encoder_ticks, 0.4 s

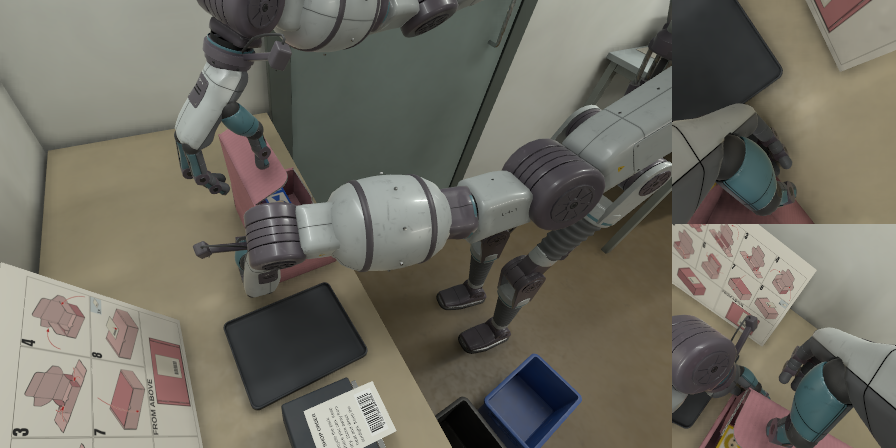R joints 81 -1 -46 49 37 -88 24, 881 80 1064, -32 -5 -95, 93 17 -32, 52, tips 22 22 153, 30 94 154, 5 94 154. L joints 61 3 -9 41 35 -84 102, 898 77 848, 16 -88 -44, 8 -44 90, 18, tips 21 -38 153, 30 -78 154, 6 -77 154. Torso joints 551. Base. Camera 892 565 1474, -24 -62 -75, -96 28 7
2967,2038,1520,2601,2473,1045,2318,52,22,22,153,30,94,154,5,94,154,2739,2087,1950,2519,2442,1087,3213,18,21,-38,153,30,-78,154,6,-77,154,551,0,0,2048

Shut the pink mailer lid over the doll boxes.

2897,2085,1515,2742,2458,1013,2365,52,22,21,153,30,94,154,5,95,154,2738,2088,1951,2520,2444,1086,3211,19,22,-38,153,30,-77,155,6,-77,154,551,0,0,2048
